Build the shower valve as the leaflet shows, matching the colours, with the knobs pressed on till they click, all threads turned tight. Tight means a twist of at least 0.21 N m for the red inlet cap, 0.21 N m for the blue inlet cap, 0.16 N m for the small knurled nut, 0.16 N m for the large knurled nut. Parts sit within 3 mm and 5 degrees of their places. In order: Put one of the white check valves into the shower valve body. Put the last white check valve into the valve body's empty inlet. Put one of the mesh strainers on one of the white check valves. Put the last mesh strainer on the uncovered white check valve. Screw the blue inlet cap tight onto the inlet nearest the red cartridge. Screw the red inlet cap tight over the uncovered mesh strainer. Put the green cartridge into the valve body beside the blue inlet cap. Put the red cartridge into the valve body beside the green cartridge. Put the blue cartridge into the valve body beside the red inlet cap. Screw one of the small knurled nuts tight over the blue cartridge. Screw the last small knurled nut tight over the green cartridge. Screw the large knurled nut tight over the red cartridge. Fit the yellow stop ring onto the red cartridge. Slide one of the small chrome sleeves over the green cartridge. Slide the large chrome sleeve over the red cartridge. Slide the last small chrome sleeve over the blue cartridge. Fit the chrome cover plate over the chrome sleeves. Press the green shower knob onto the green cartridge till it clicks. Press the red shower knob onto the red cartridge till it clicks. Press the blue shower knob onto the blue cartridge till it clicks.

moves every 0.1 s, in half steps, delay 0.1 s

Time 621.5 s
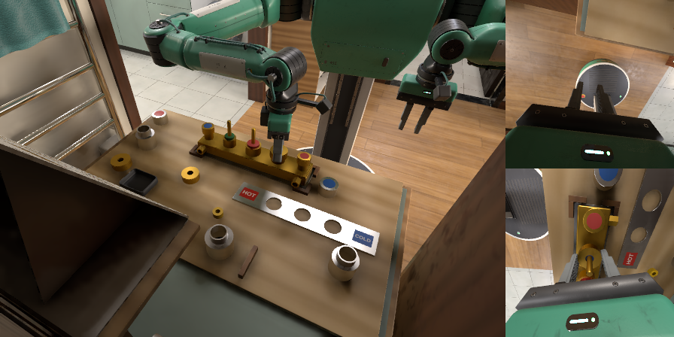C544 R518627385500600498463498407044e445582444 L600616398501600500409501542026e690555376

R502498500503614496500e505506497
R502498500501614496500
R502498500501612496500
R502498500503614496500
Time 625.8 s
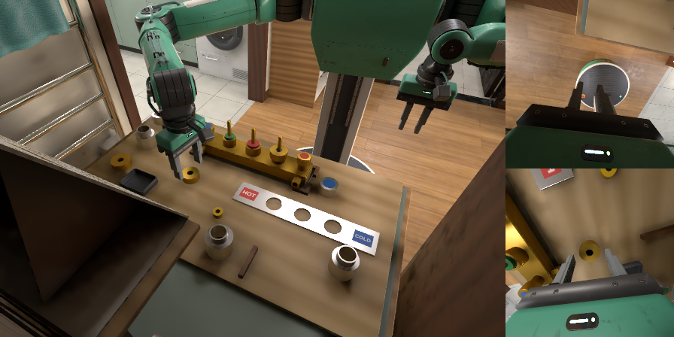C544 R462633376500600500445500416059e433580466 L600616398501600500409501542026e689555376

R502526502
R502526502
R502518502
R502508502
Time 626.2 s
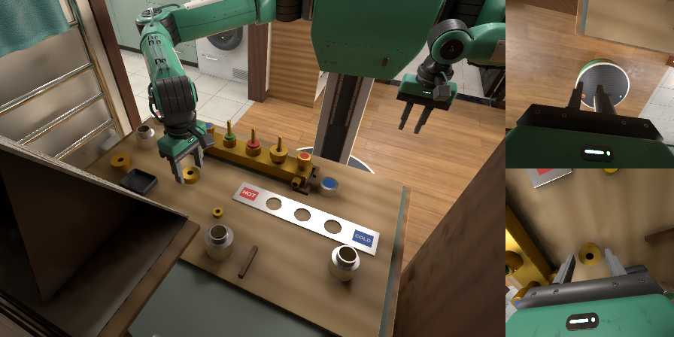C544 R462638376500600501445500416059e434582466 L600617398501600500409501542026e689555376

hold
hold
R502498500500500500478
hold
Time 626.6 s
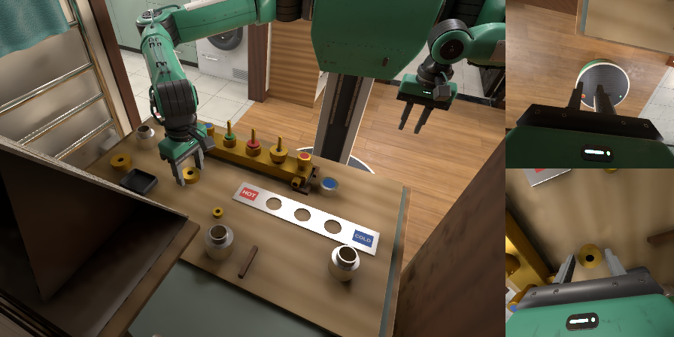C544 R463639376500600500445500416051e434582466 L600616398501600500409501542026e689555376

hold
R502498502
hold
R502498502500500500493
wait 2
R504486503
R505474505500496500504
